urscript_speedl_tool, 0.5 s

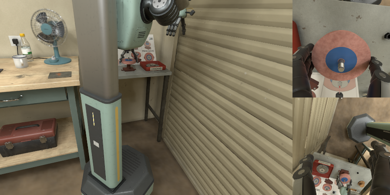R 203 110 1103, -1 100 -1, -69 -1 -73, 126, tips 0 -75 145, 23 74 147, 0 74 147, -23 74 147. L -131 389 1420, -1 100 1, -93 -1 -37, 126, tips 0 74 145, 23 -68 147, 0 -72 147, -23 -69 146. Base. Camera 1326, 3 46 89, 100 -6 0

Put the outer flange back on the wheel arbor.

speedl(in_tool([0.000, 0.000, 0.000, 0.00, 0.00, 0.00]), a=5) # right
rq_move(0) # right
set_thumb([0.000, 0.000, 0.000]) # right
set_index([0.000, 0.000, 0.000]) # right
set_middle([0.000, 0.000, 0.000]) # right
set_ring([0.000, 0.000, 0.000]) # right
speedl(in_tool([-0.001, -0.003, -0.043, 0.00, 0.00, 0.00]), a=5) # left
rq_move(1) # left
set_thumb([0.000, 0.000, 0.000]) # left
set_index([0.000, -0.002, 0.000]) # left
set_middle([0.000, 0.000, 0.000]) # left
set_ring([0.000, 0.000, 0.000]) # left
set_base([0.000, 0.000, 0.000])
